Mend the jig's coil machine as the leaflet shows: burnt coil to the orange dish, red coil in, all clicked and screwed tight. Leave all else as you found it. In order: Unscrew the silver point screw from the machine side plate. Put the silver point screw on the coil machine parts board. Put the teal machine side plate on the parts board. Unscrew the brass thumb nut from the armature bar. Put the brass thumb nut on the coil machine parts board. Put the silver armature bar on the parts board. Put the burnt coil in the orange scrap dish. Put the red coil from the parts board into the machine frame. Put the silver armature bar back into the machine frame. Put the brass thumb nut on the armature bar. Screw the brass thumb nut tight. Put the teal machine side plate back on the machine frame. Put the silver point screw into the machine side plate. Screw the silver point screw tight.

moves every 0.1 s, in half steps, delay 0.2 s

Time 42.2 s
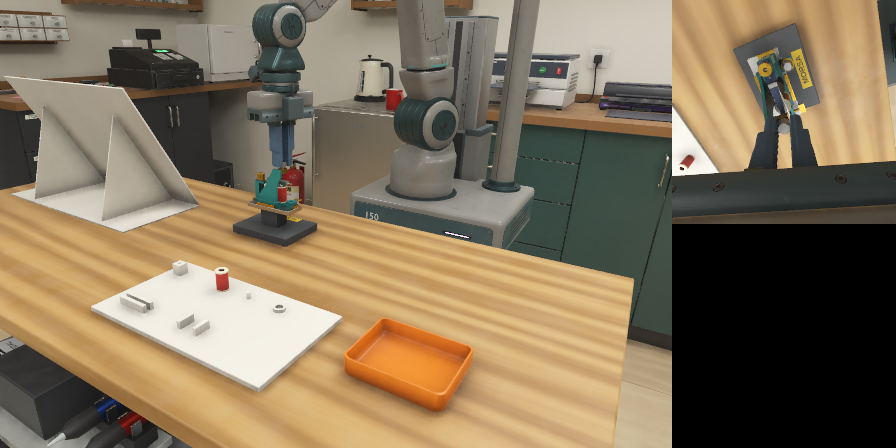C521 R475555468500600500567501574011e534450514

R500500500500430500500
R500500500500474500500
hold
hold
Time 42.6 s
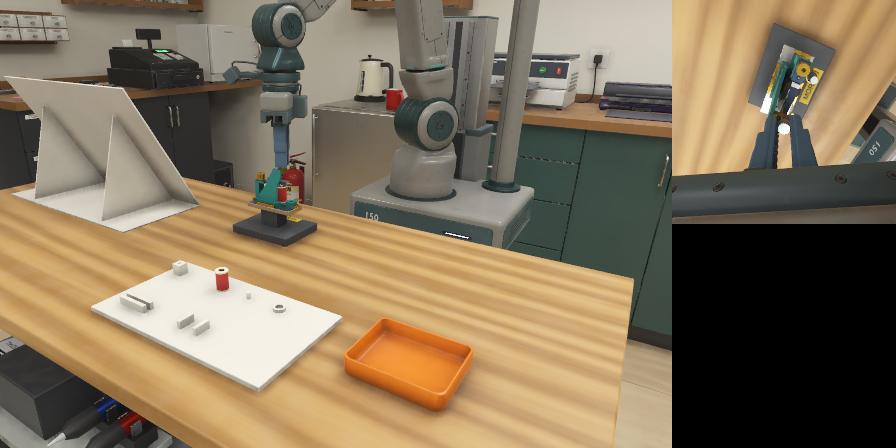C521 R475555468500600499509501600011e534450515

R500500500500502500512
hold
hold
hold
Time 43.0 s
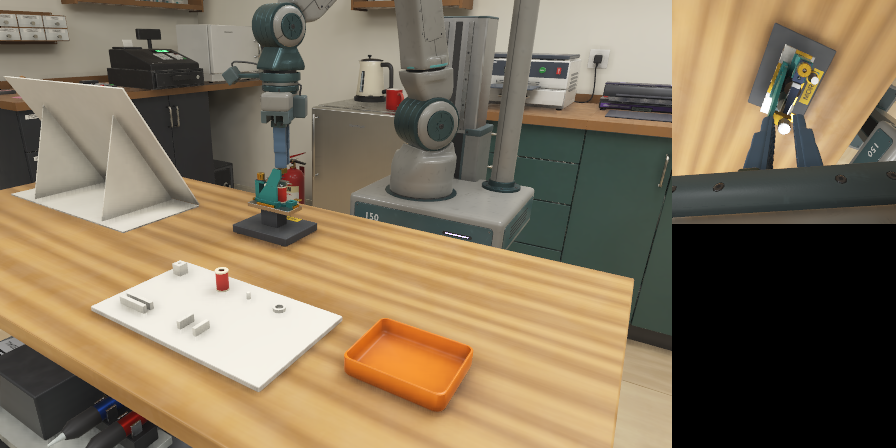C521 R475555468500600500509500600023e534450515

R500500500500508500500
R500500500500548500500
R500500500500592500500
R500500500500614500500
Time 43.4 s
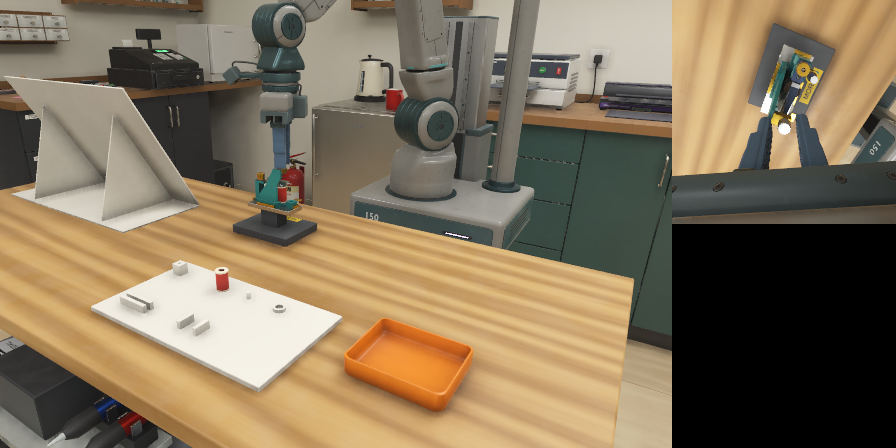C521 R475555468500600500515500599023e534450515

R500500500500620500500
R500500500500622500500
R500500500500620500500
R500500500500620500500
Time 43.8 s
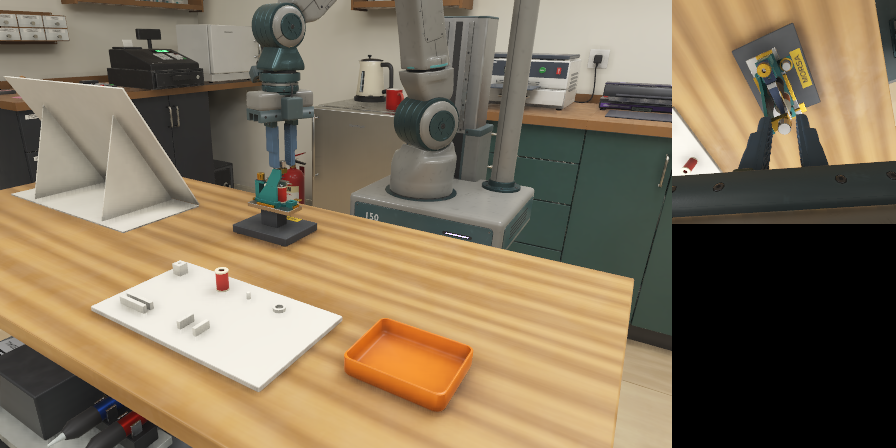C521 R475555468500600500584500555023e534450515

R500500500500622500500
R500500500500622500500
R500500500500620500500
R500500500500620500500
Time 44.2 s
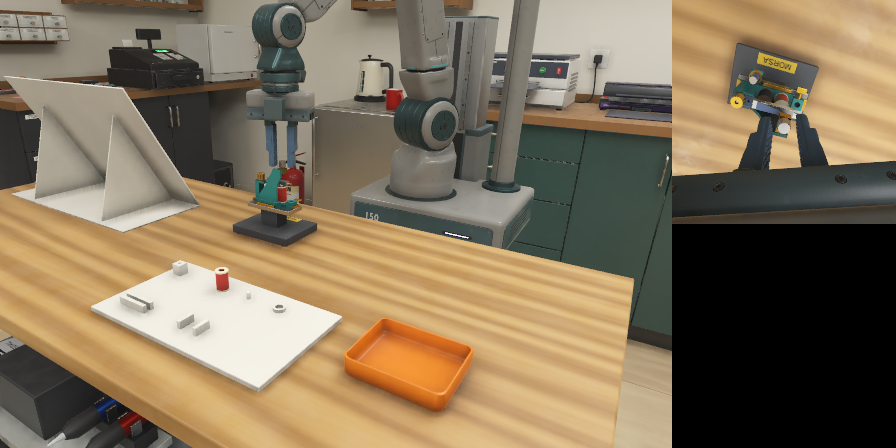C521 R475555468500600500595500469023e534450514

R500500500500620500500
R500500500500620500500
R500500500500622500500
R500500500500622500500
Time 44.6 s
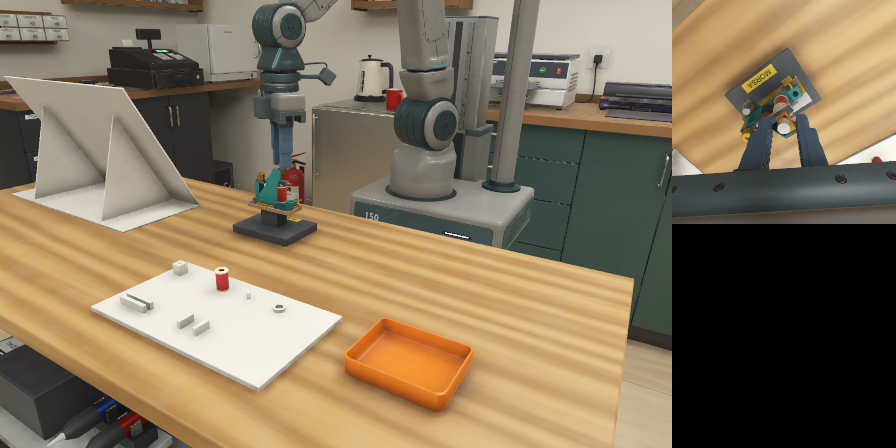C521 R475555468500600500536500407023e535450514

R500500500500620500500
R500500500500620500500
R500500500500622500500
R500500500500620500500
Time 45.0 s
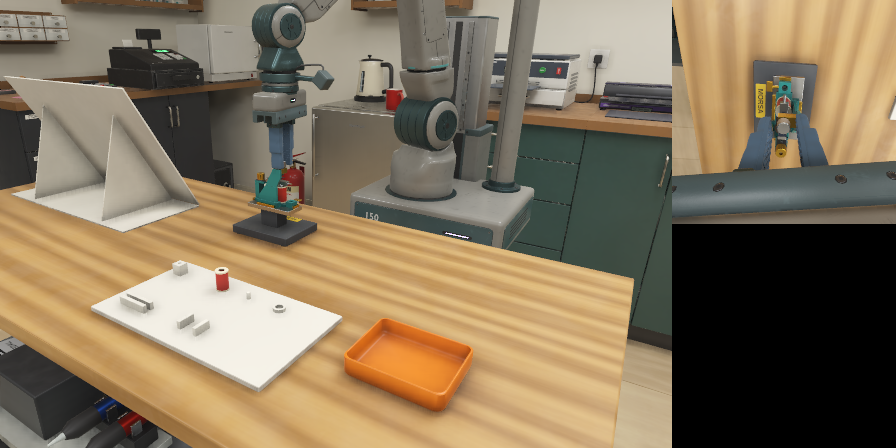C521 R475555468500600500450500414023e535450513

R500500500500610500477
R500498500500570500500
R500498500500526500500
hold
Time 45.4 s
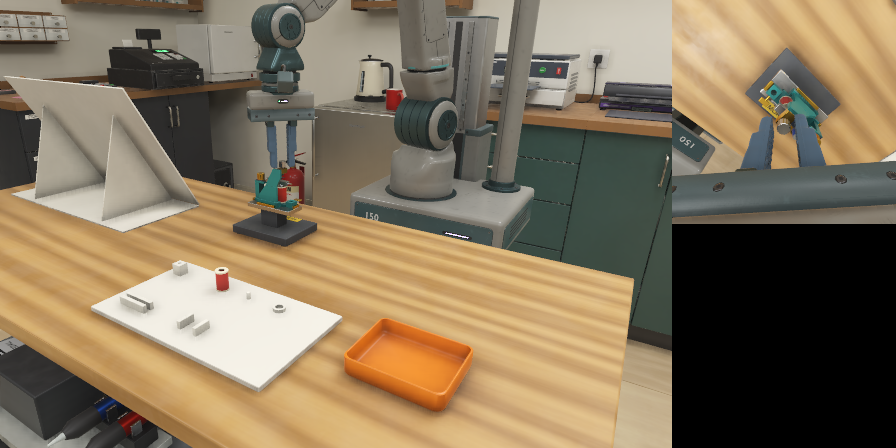C521 R475555468500600500402500478011e535450513

R500500500500492500500
R500500500500452500500
R500500500500408500500
R500500500500384500500
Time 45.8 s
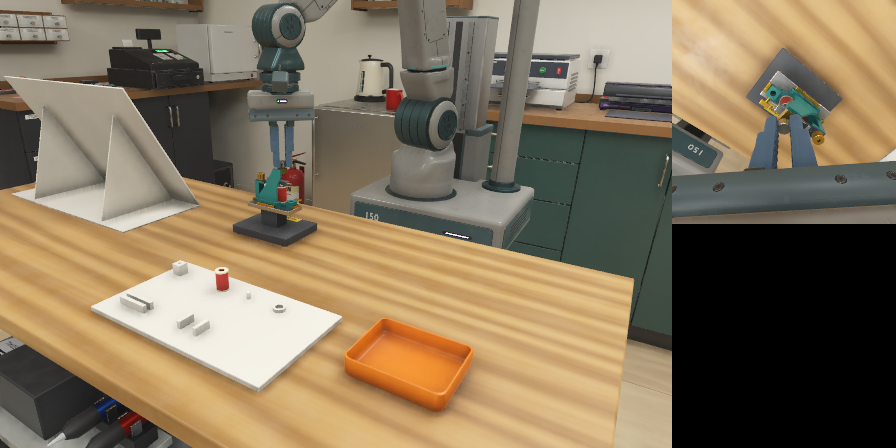C521 R475555468500600500403500477011e535450513

R500500500500380500500
R500500500500380500500
R500500500500380500500
R500500500500378500500
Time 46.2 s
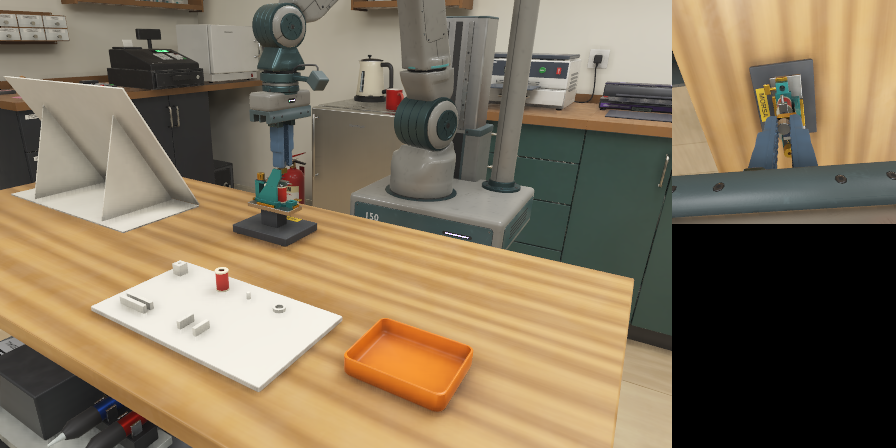C521 R475555468500600500452500412011e535450513

R500500500500378500500
R500500500500378500500
R500500500502380499500
R500500500502380499500
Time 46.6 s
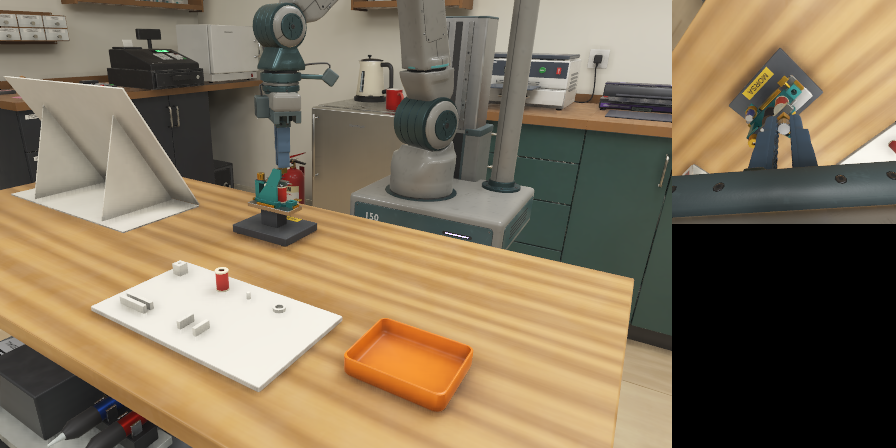C521 R475555468499600500539500408011e535450514

R500500500500380500500
R500500500499378498500
R500500500502378499500
R500500500500380500500
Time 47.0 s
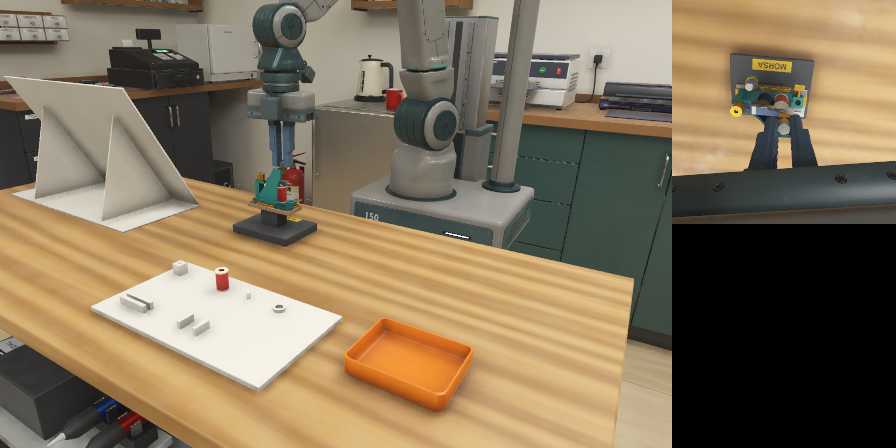C521 R475555468500600500599500483011e535450514

R500500500500380500500
R500500500500378500500
R500500500500378500500
R500500500500380500500
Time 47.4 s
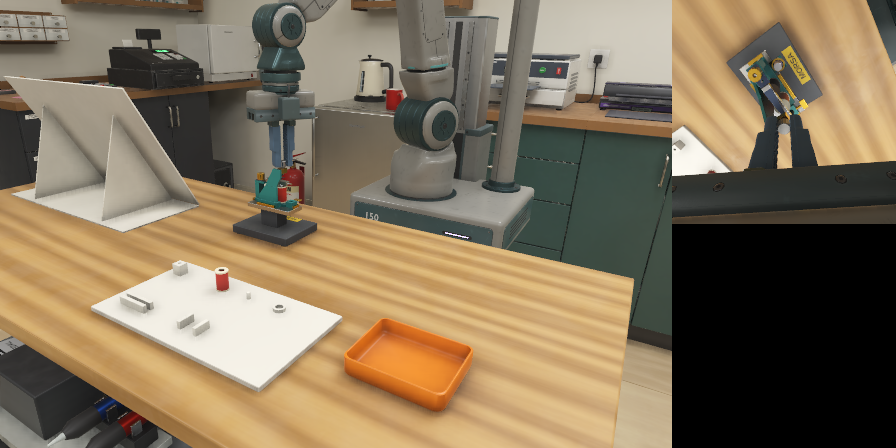C521 R475555468500600500575500566011e534450514

R500500500502390499500
R500500500502430499500
R500500500500474500500
hold
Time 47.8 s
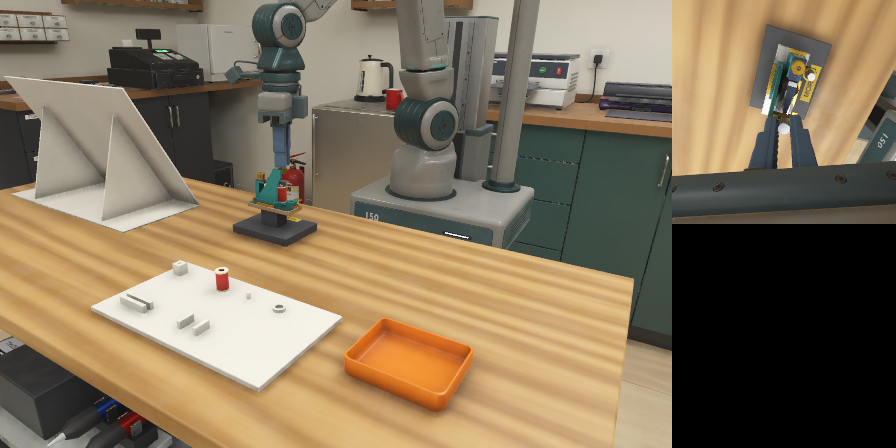C521 R475555468500600500514500599011e534450515

hold
R500500500500500500512
hold
hold
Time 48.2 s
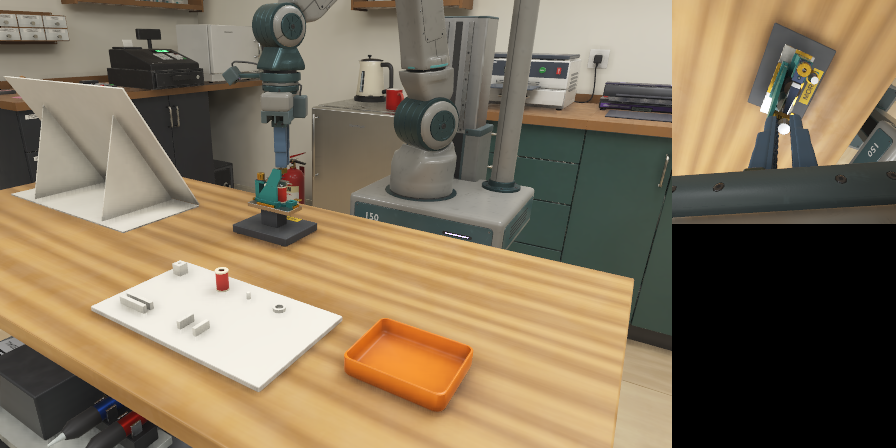C521 R475555468500600500509500600020e534450515

hold
R500500500500508500500
R500500500500548500500
R500500500500592500500
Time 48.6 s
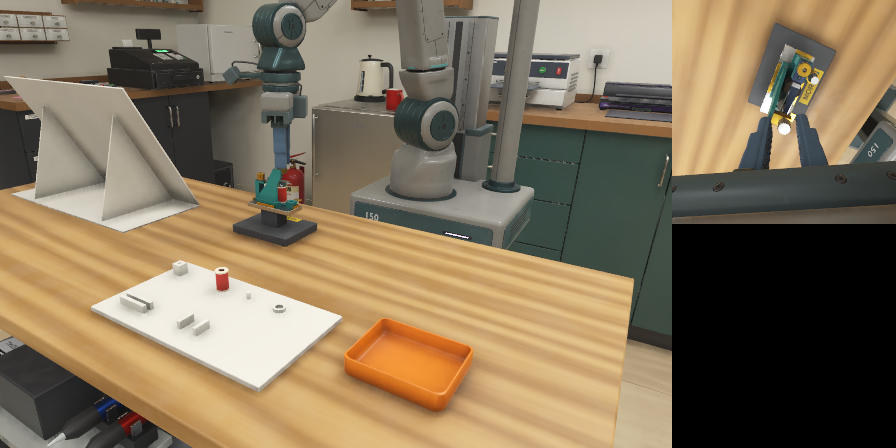C521 R475555468500600500509500600023e534450515

R500500500500616500500
R500500500500620500500
R500500500500620500500
R500500500500620500500
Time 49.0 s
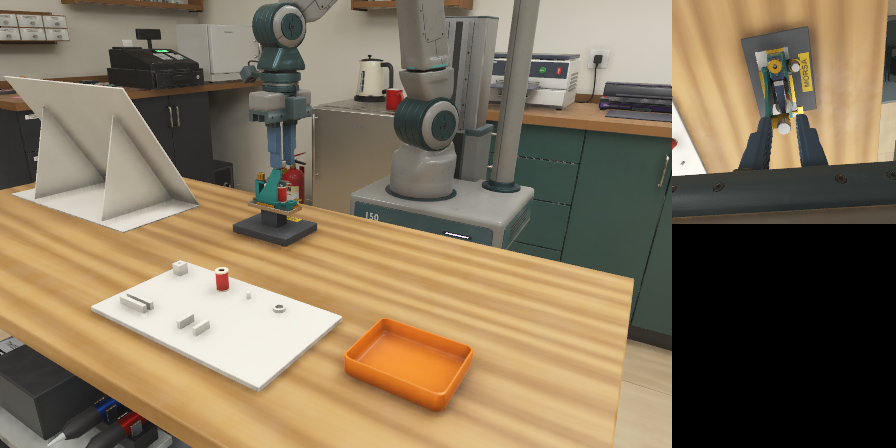C521 R475555468500600500569500572023e534450514

R500500500500622500500
R500500500500622500500
R500500500500622500500
R500500500500620500500
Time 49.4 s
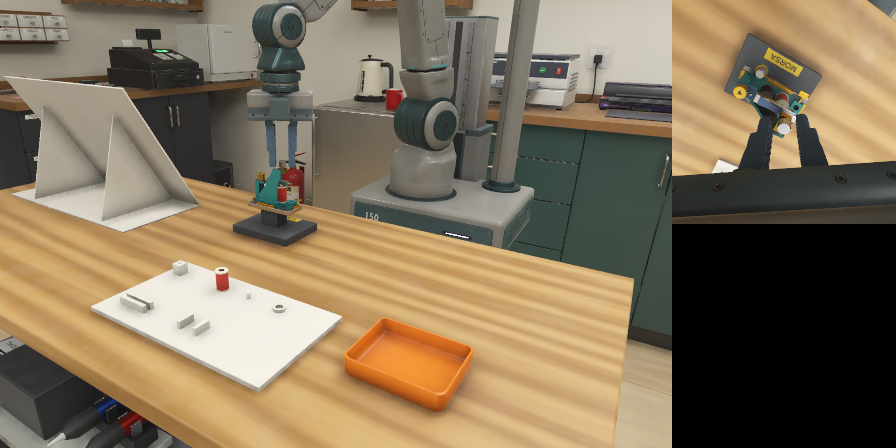C521 R475555468500600500600500491023e535450514

R500500500500620500500
R500500500500622500500
R500500500500622500500
R500500500500620500500
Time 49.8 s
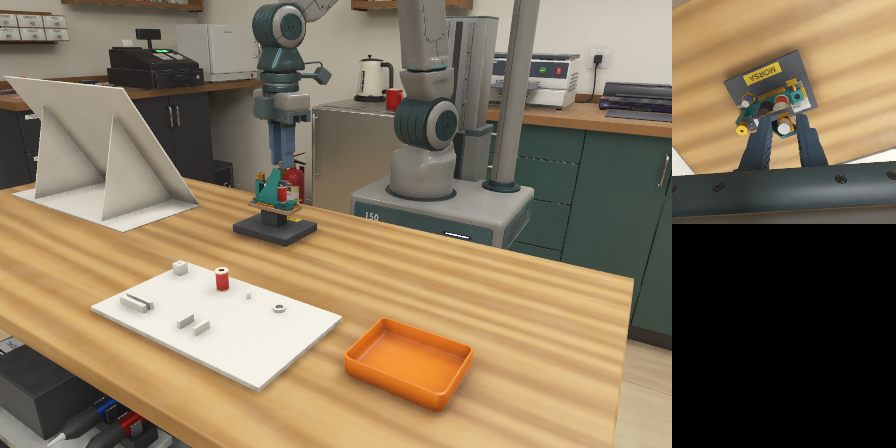C521 R475555468500600500555500417023e535450513

R500500500500620500500
R500500500500620500500
R500500500500620500500e497498503
R500500500500622500500
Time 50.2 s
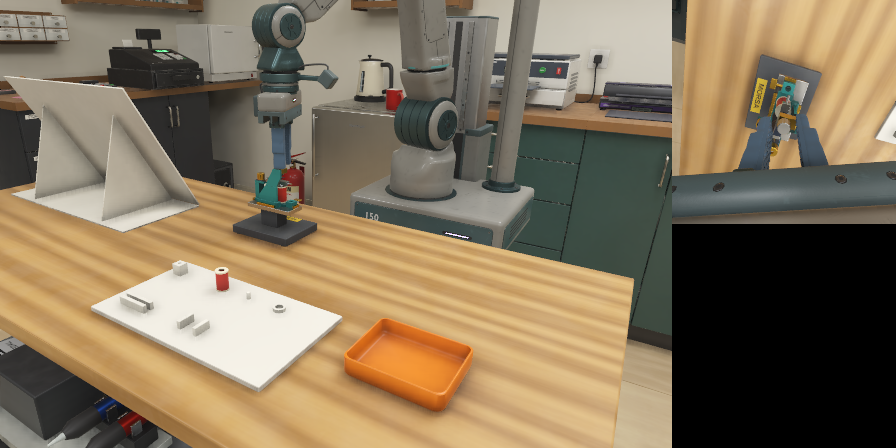C521 R475555468500600500460500409023e535450513

R498500501500620500500
R502500499500610500477
R502498499501570502500
R500498500501526502500
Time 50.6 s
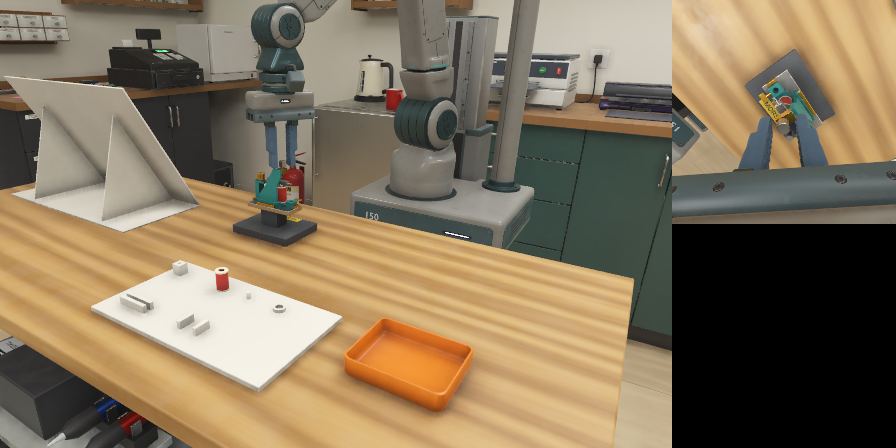C521 R475555468500600500407500462021e535450513

R500498500500504500500
R500498500500492500500
R500498500500452500500
R500498500500408500500
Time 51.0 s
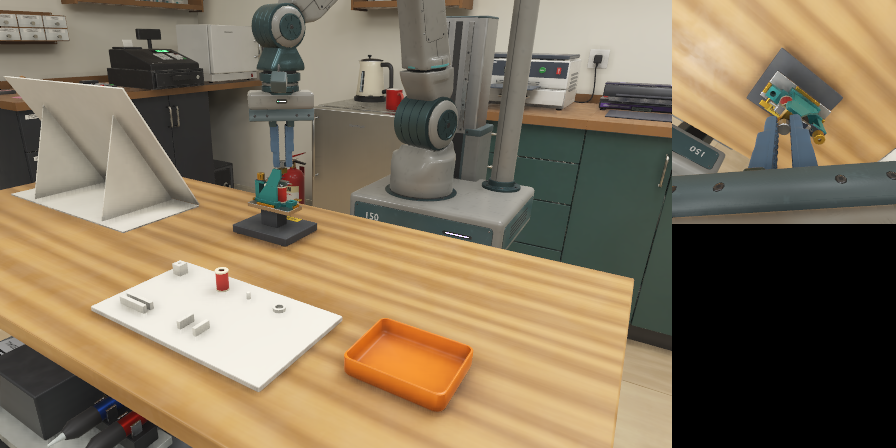C521 R475555467500600500402500482011e535450513

R500498500500384500500
R500498500500380500500
R500500500500380500500
R500500500500378500500
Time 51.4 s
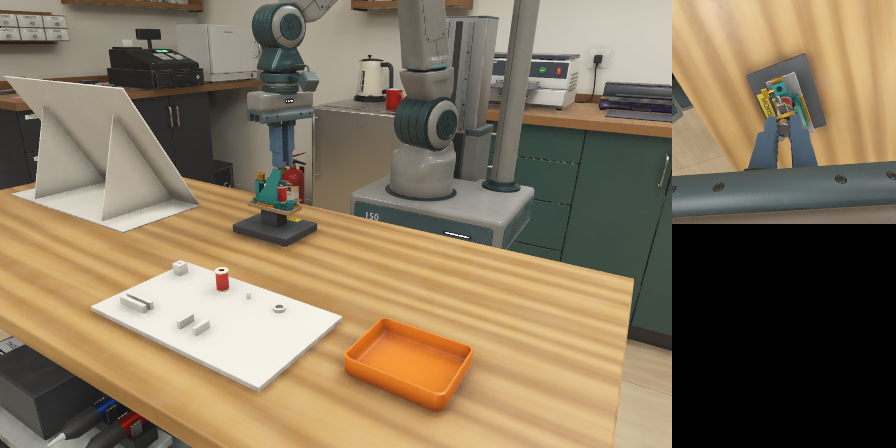C521 R475555468500600500434500425011e535450513

R500500500499378498500
R500500500499380498500
R500500500500380500500
R500500500500378500500
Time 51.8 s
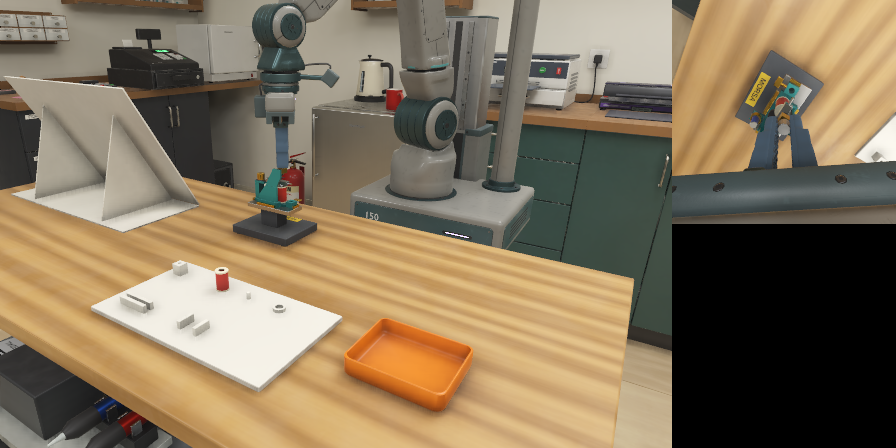C521 R475555468500600500528500404011e535450513

R500500500499378498500
R500500500499380498500
R499500498500380500500
R499500498500378500500
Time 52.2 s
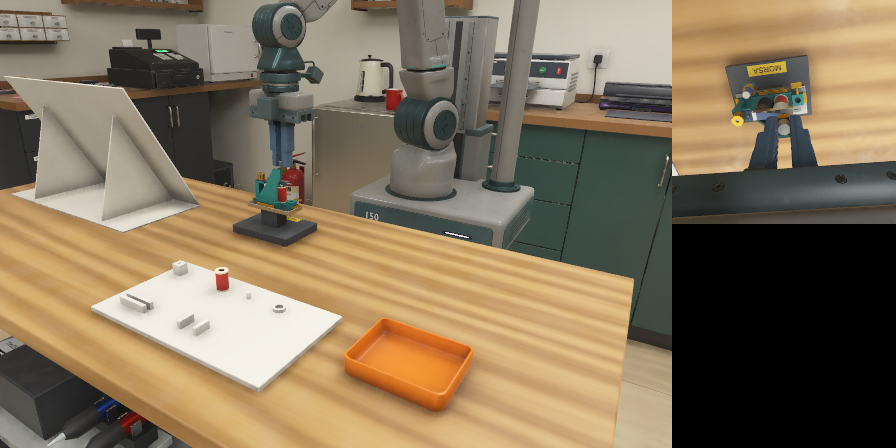C521 R475555468500600500588500452011e535450514

R500498500500378500500
R500496500500380500500
R500496500500380500500
R500496500500380500500
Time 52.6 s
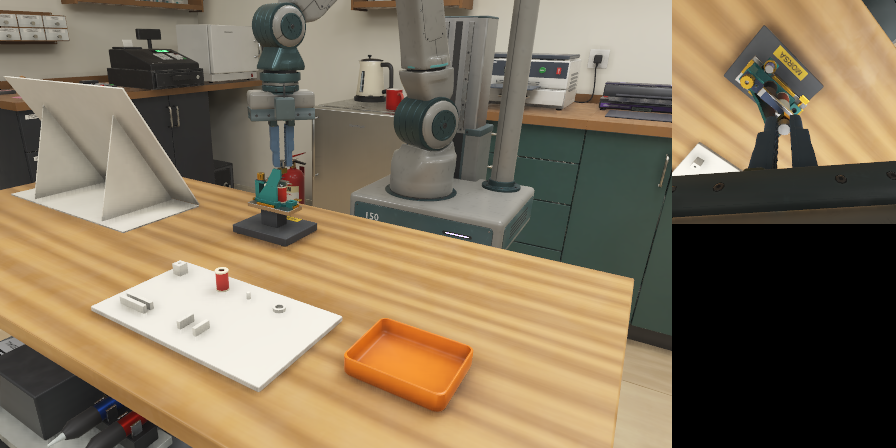C521 R475555468500600500592500538011e534450514

R500496500500380500500
R500496500500388500500
R500496500500430500500
R500498500500474500500
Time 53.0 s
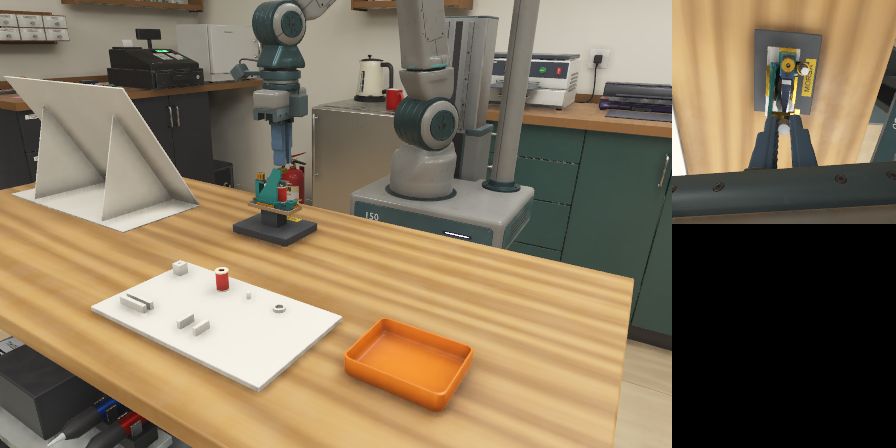C521 R475554468500600500529500596011e535449515

hold
hold
R499486498
R498472496
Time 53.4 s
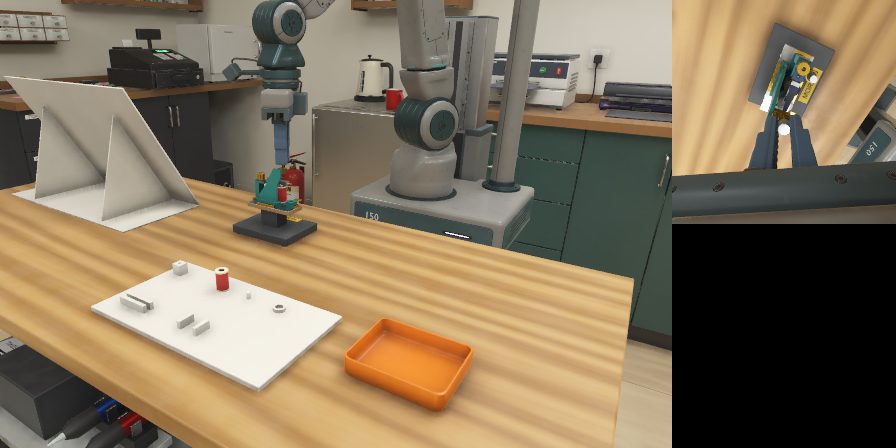C521 R475554468500600500509500600011e535449515

R491464489500502500500
R480468474500504500500
R460486450502508499500e452512480
R443508431502512499500
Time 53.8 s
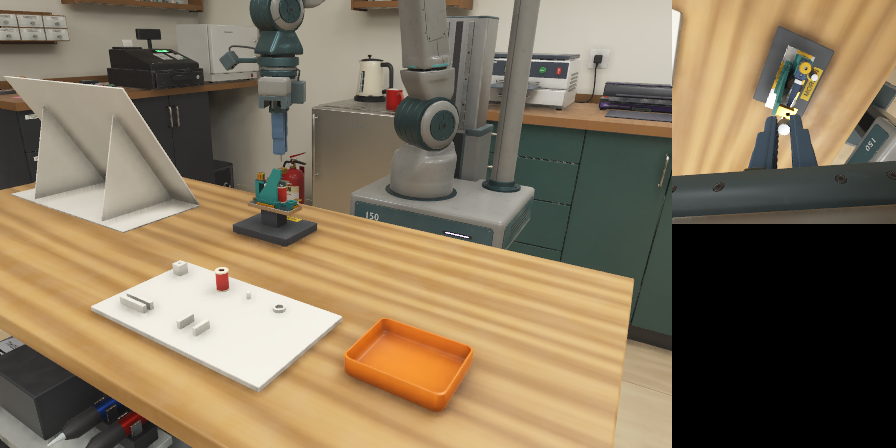C521 R474548466499600500510500600011e536449516

R432526421500514500500
R435534418498512501500
R436540417498512501500
R435546419498514501500
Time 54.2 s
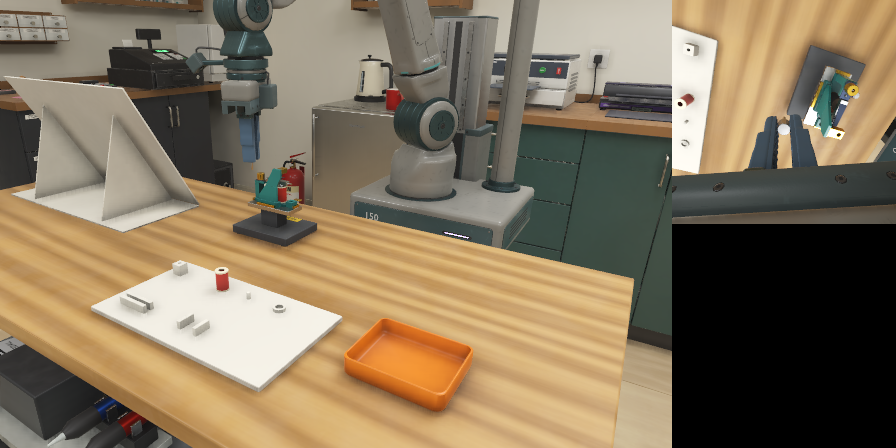C521 R462550451500600501518499598011e522454508

R434552422498514501500
R437554423499512503500
R441556428501512502500
R450556437500510500500
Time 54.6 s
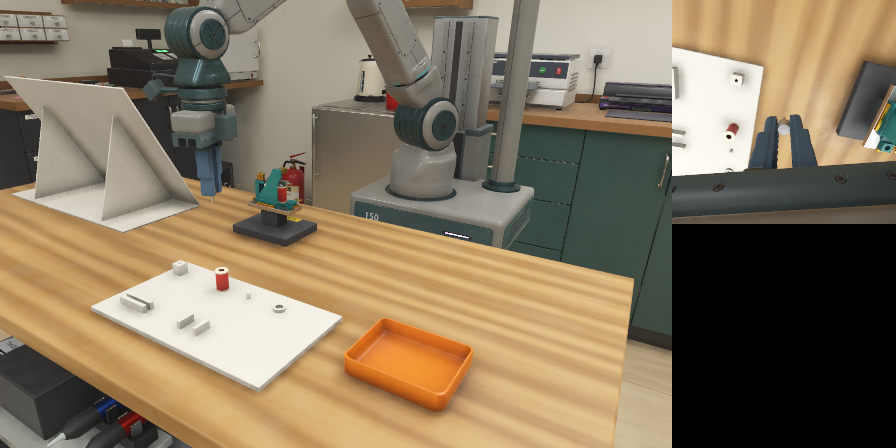C521 R447561432500600500529500596011e502468492

R466546458498506501500
R481532478499504503500
R491516491
hold
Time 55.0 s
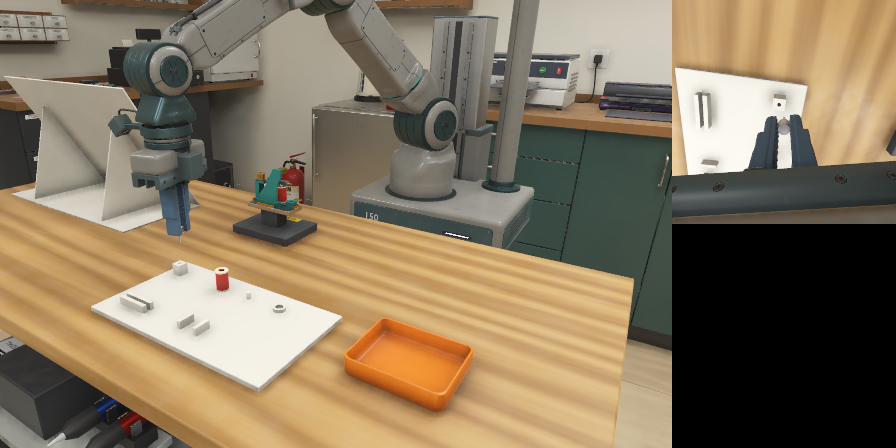C521 R440571422501600500534499594011e494478484

hold
R500500500
hold
hold
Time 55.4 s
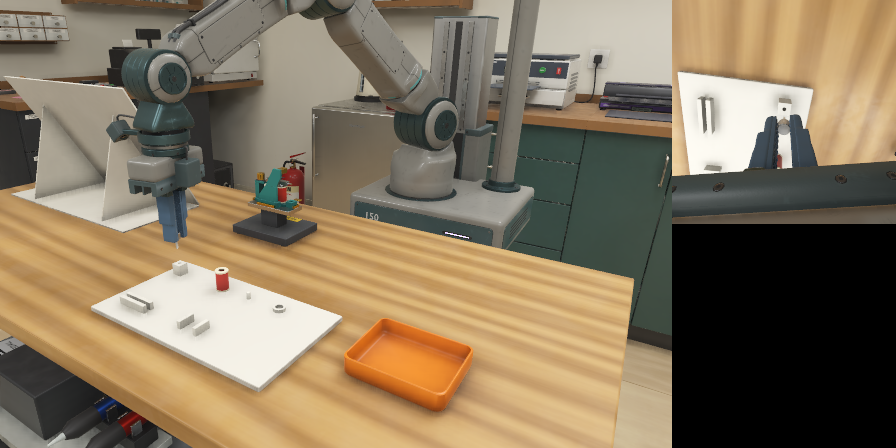C521 R439572422500600500534500594011e493479482

R501510502
R501520502
R500526500497502499500
R500524500
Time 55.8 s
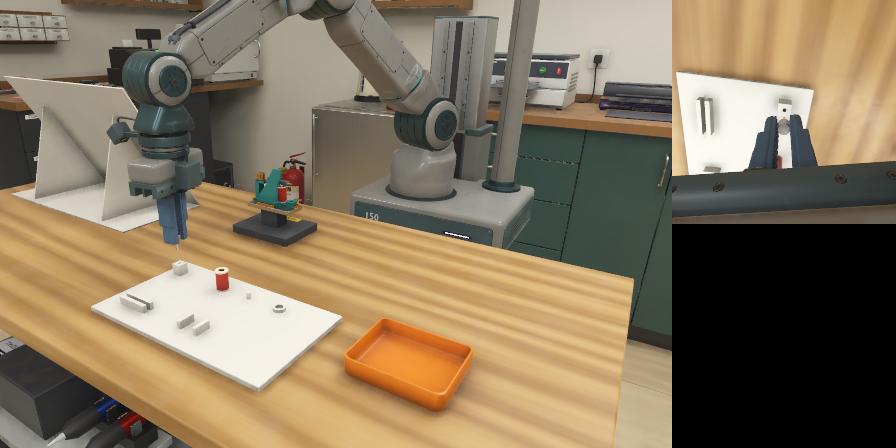C521 R439574422500600500534500594011e493480482

R500520500
R500516500
R500512500
R500510500
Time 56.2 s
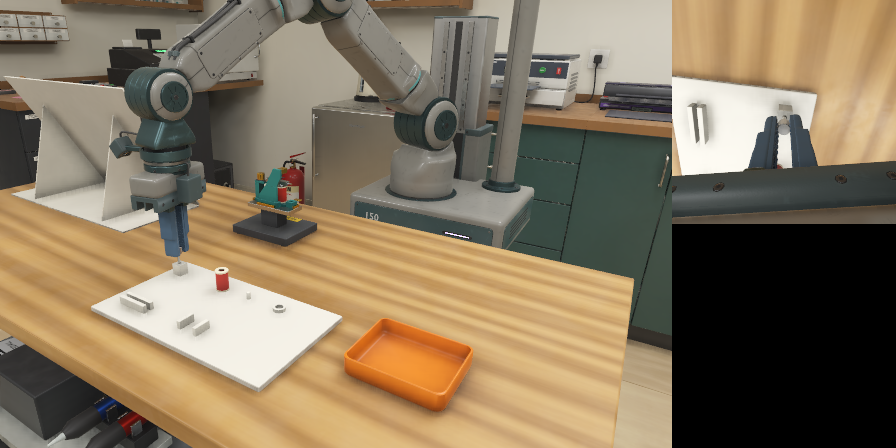C521 R439578421500600499535501594011e492481482

R500506500
hold
hold
R500504500
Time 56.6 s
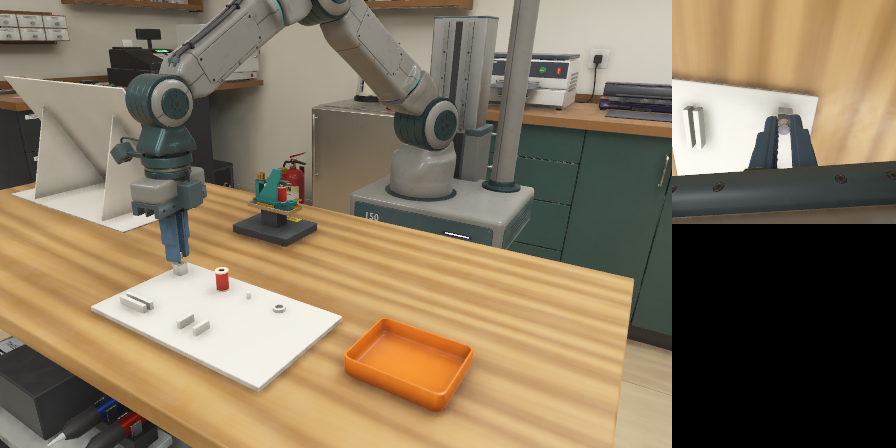C521 R439580422500600499535501594011e491482481

R500508500
R500510500
R500508500
hold
R500500500500500500511
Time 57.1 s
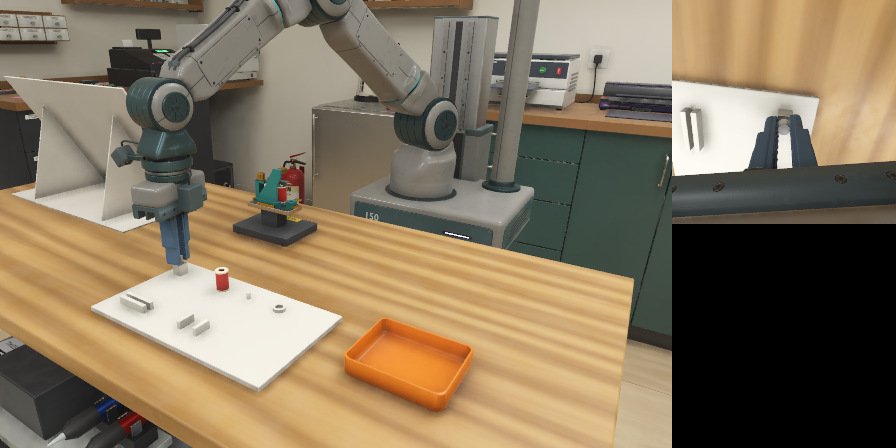C521 R439582422500600499535501594011e491483481

R500500500
R500498500
R500488500
R501472502500500500494
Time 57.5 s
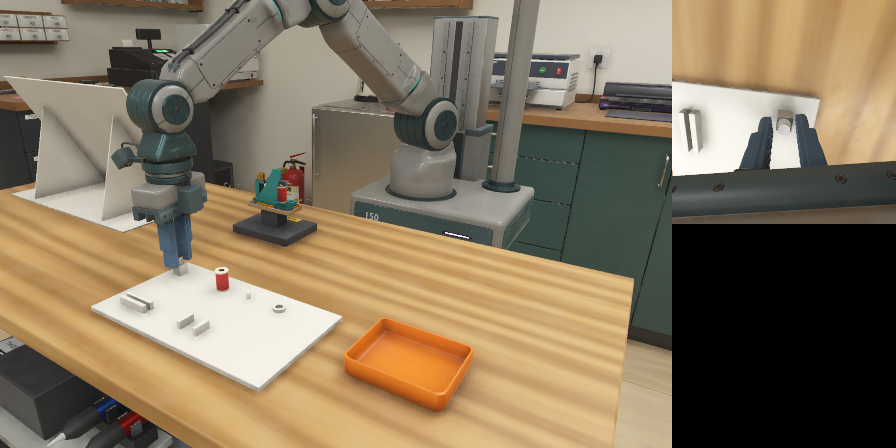C521 R439582422500600499535501594022e491483481

R508454512
R518442525500504500500
R530436543500506500500
R542436560502508499500
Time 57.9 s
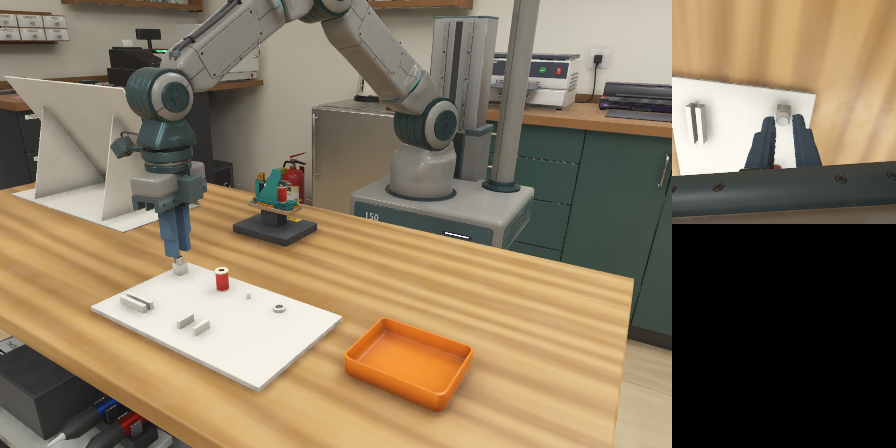C521 R440577422500600499535501594016e493480483

R549442570502510499500
R551446576500510500500
R552452577500510500500
R553456579502512499500
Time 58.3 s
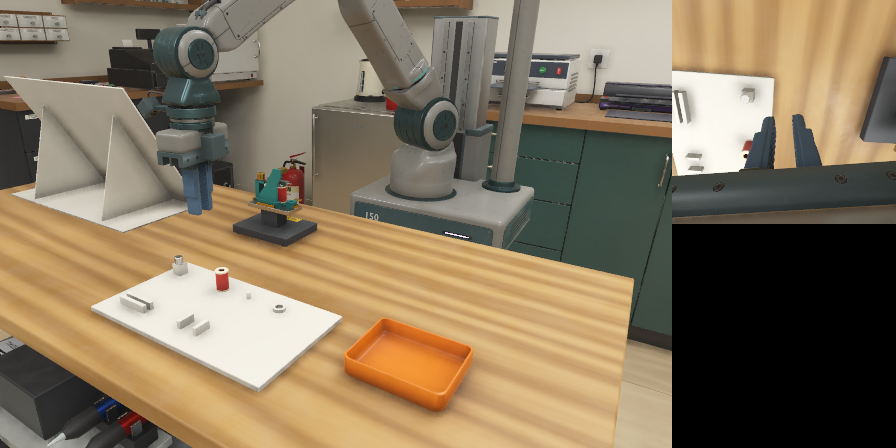C521 R448563434500600499540500591016e503467493

R556462580502512499500
R555466583501512497500
R552474577499510498500
R546484569500508500500
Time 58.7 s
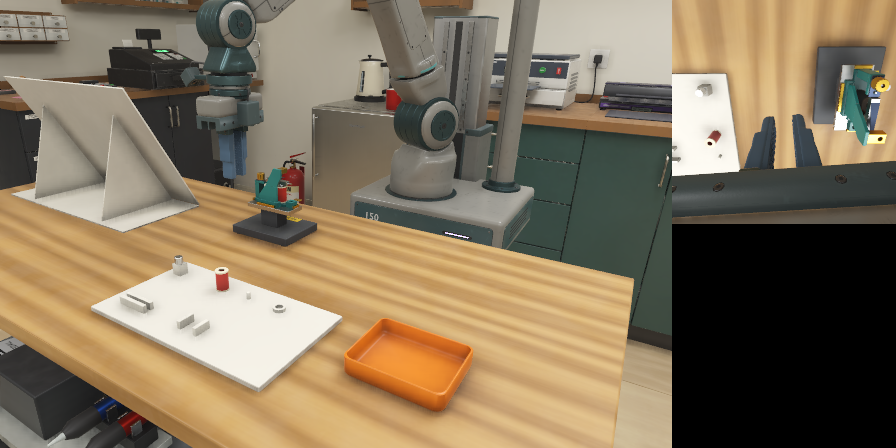C521 R459554451499600499548501588016e517456505

R532496547502506499500
R519506527502504499500
R507508510
R502504505
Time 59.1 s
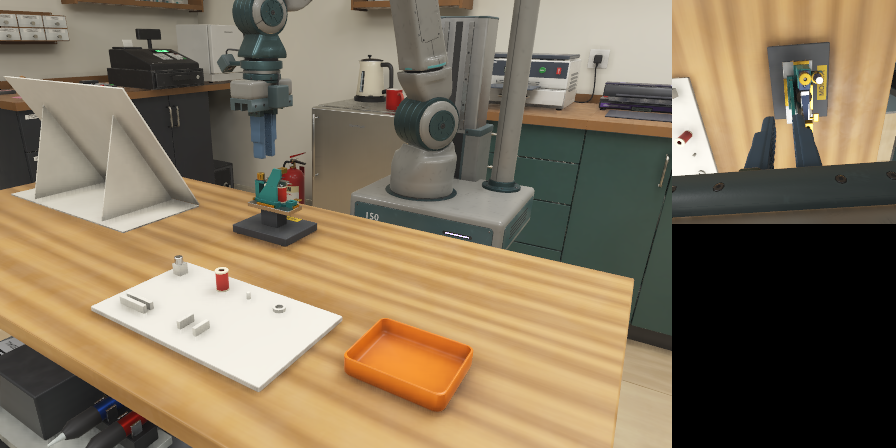C521 R468550465499600499553501585016e530451514

hold
hold
hold
R499512498
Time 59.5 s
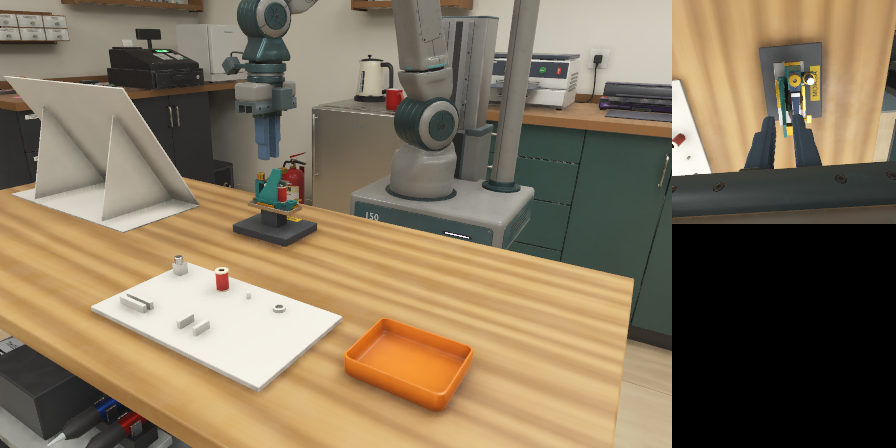C521 R469551467500600500554501584016e531450514

R499524498
R500530500
R500528500500502500500
R500526500
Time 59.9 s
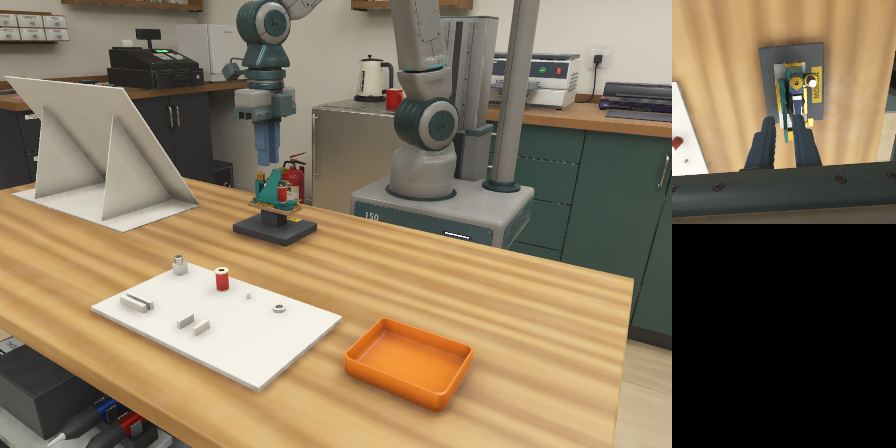C521 R469555467500600500554500584016e530451513

R500524500
R500514500
hold
hold
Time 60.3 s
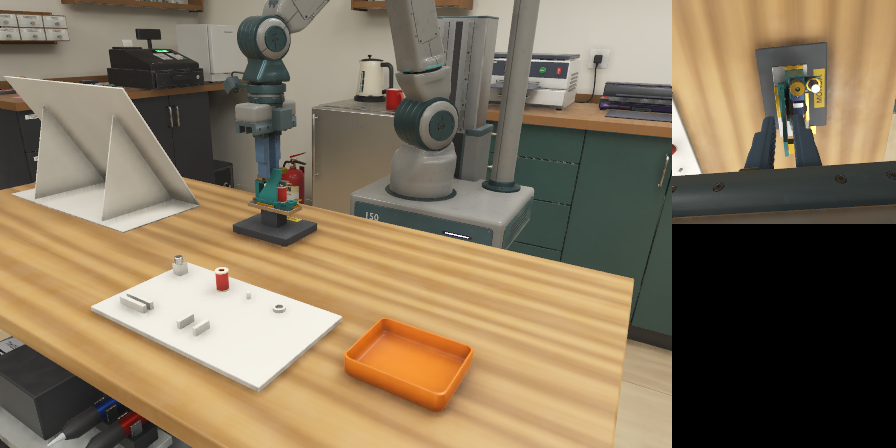C521 R469560467500600500554500584016e527452512

R500498500500500500484
hold
R500500500
hold
hold
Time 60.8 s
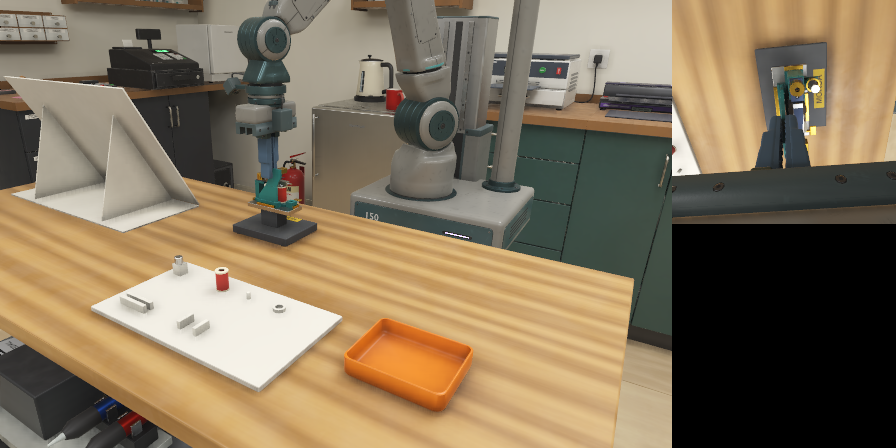C521 R469560467500600500554500584002e527452512

R500498500
hold
R500496500
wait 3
R500494500
hold
hold
R500498500
hold
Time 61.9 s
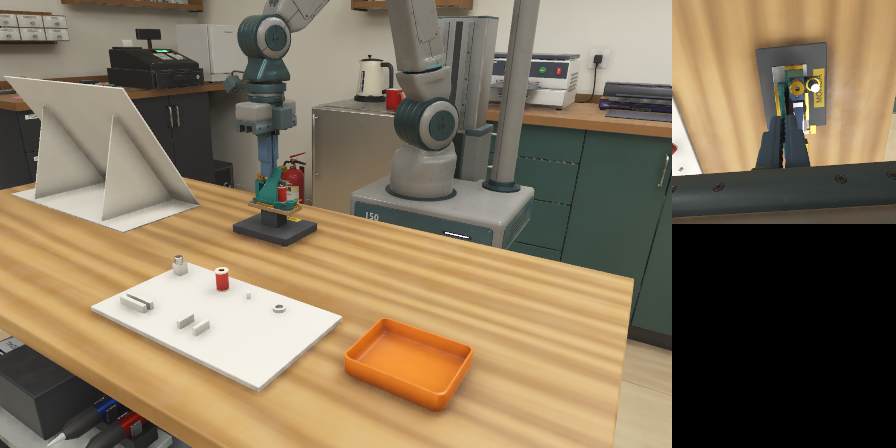C521 R469559467500600500554501584002e527451512

hold
hold
hold
R500498500
hold
R500498500
R500498500
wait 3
R500486500
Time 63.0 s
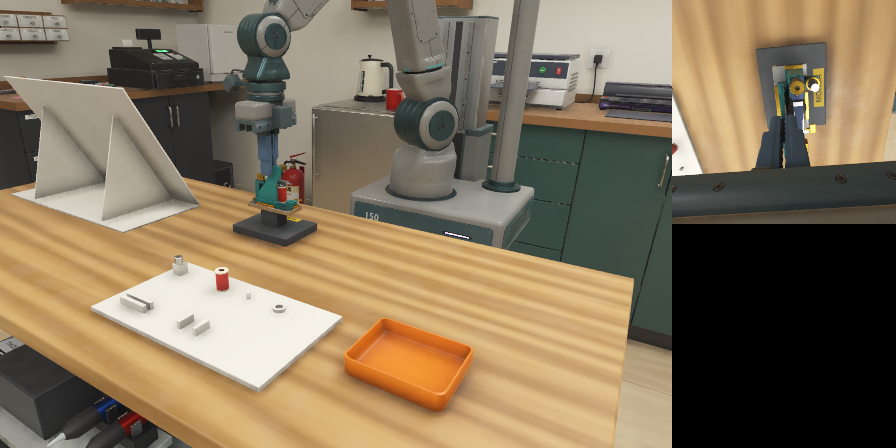C521 R469559467500600500554500584002e527451512

R500470500
R500456500
R500448500
R498444496
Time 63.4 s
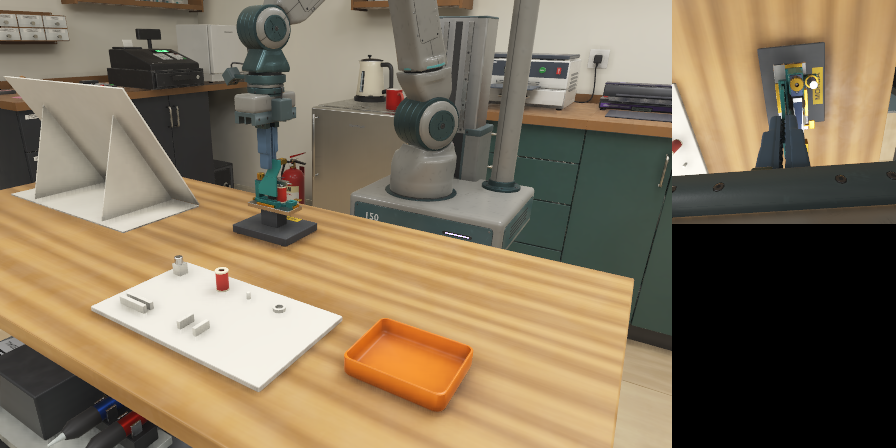C521 R469555467500600500555500584002e529451513

R496450491
R483464466
R468482438
R456500417
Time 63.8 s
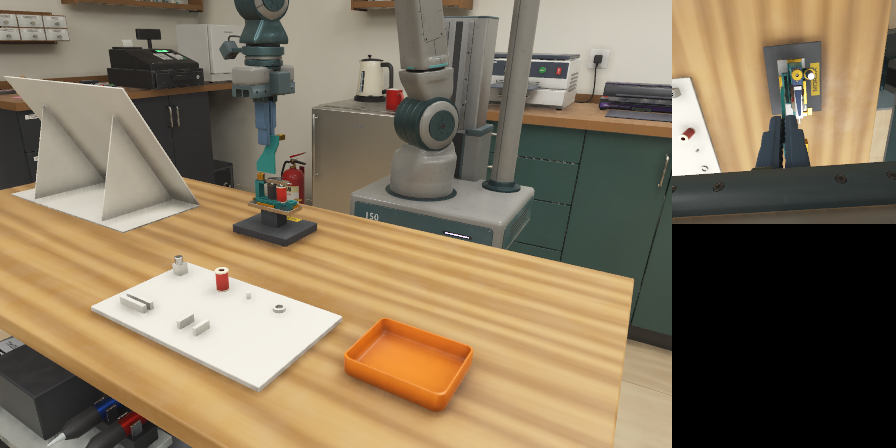C521 R468544465500600500555501584002e533450515

R451512406
R450520402
R451526399
R452528403
